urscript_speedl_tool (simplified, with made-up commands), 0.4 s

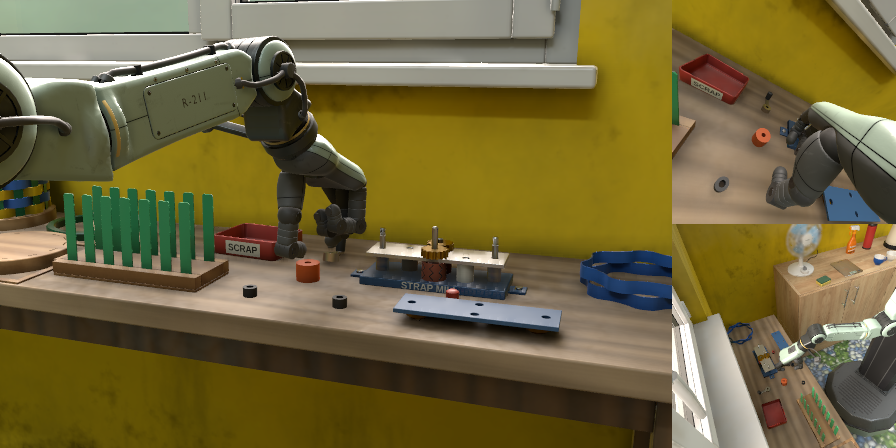R -24 253 904, 0 100 1, 62 0 78, 27, tips 22 25 129, 22 88 130, 8 53 89, -13 48 79. Camera 304, 0 23 97, 100 0 0

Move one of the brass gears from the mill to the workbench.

speedl(in_tool([-0.145, 0.156, -0.075, -0.01, -0.01, 0.96]), a=5)
rq_move(195)
set_thumb([0.000, 0.000, 0.000])
set_index([0.000, 0.000, 0.000])
set_middle([0.000, 0.000, 0.000])
set_ring([0.000, 0.000, 0.000])
